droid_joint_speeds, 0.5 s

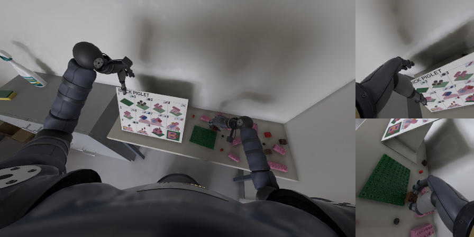R joints 5 18 -7 93 44 -66 -59, 489 -208 812, 13 -8 -99, 51 86 0, 27, tips 15 25 124, 24 67 126, 7 67 125, -10 42 56, -22 42 51. L joints 35 42 -17 117 40 -98 31, 535 282 1110, 0 0 -100, -100 0 0, 96, tips 15 12 123, 21 -106 124, 4 -106 125, -13 -107 122, -28 -104 102. Torso joints 812. Base. Camera 118 6 1508, 52 5 -85, 9 -100 0

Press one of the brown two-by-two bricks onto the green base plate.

[0.18, -0.18, -0.37, -0.16, -0.05, -0.03, -0.16, 0.88, 0.000, 0.000, 0.000, 0.000, 0.000, 0.000, 0.000, 0.000, 0.000, 0.000, 0.000, 0.000, 0.000, 0.000, 0.000, 0.00, 0.00, 0.00, 0.00, 0.00, 0.00, 0.00, 0.00, 0.000, 0.000, 0.000, 0.000, 0.000, 0.000, 0.000, 0.000, 0.000, 0.000, 0.000, 0.000, 0.000, 0.000, 0.000, 0.000, 0.000, 0.000, 0.000]
